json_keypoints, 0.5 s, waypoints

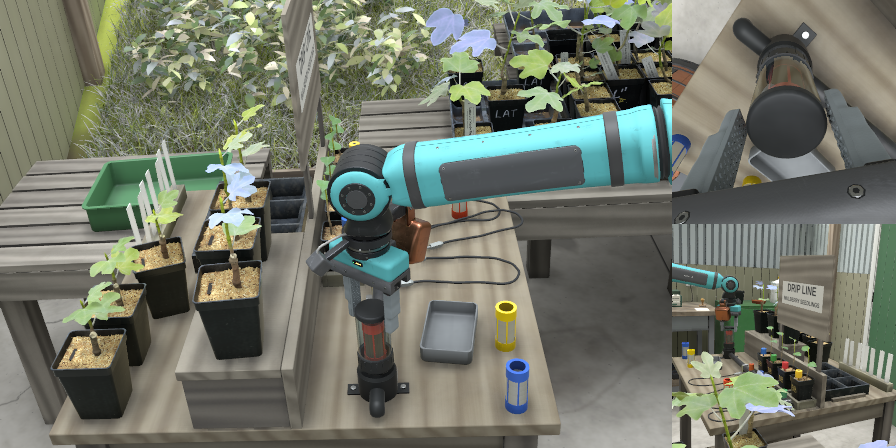R 733 7 149, 1 0 -100, 88 -47 1, 59. Camera 513 933 893, 23 -82 -52, -97 -22 -9
{"arm": {"points": [732.1, 7.1, 269.2, 698.2, 25.3, 148.9, 767.5, -11.9, 149.5]}}

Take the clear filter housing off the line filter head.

{"arm": {"points": [733.3, 6.1, 268.8, 725.4, 24.1, 148.9, 740.8, -11.4, 148.8]}}
